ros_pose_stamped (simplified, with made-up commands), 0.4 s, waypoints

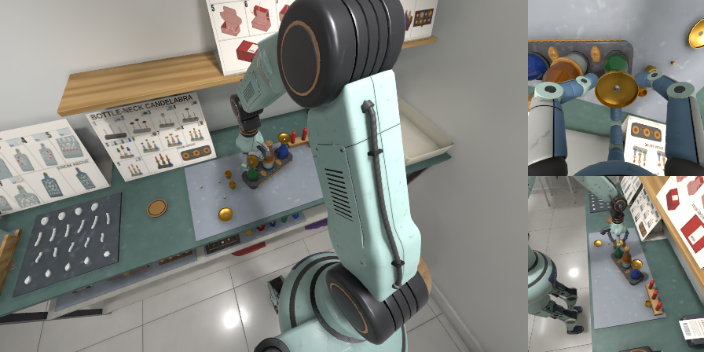R 481 74 156, 0 1 -100, 16 99 1, 54, tips 0 -35 146, 32 18 146, -29 17 146. Base. Head -20 57. Camera 35 186 746, 51 -19 -84, -35 -94 0
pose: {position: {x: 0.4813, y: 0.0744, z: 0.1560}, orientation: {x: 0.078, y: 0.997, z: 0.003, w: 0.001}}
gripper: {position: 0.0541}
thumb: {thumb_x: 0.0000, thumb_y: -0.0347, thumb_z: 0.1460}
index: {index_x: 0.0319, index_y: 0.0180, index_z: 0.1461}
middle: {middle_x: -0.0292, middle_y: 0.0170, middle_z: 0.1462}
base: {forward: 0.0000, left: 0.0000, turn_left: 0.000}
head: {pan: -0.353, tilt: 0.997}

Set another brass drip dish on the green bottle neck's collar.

pose: {position: {x: 0.4813, y: 0.0744, z: 0.1563}, orientation: {x: 0.076, y: 0.997, z: 0.000, w: 0.004}}
gripper: {position: 0.0553}
thumb: {thumb_x: 0.0000, thumb_y: -0.0369, thumb_z: 0.1460}
index: {index_x: 0.0336, index_y: 0.0185, index_z: 0.1462}
middle: {middle_x: -0.0310, middle_y: 0.0175, middle_z: 0.1463}
base: {forward: 0.0002, left: -0.0003, turn_left: 0.000}
head: {pan: -0.361, tilt: 0.987}
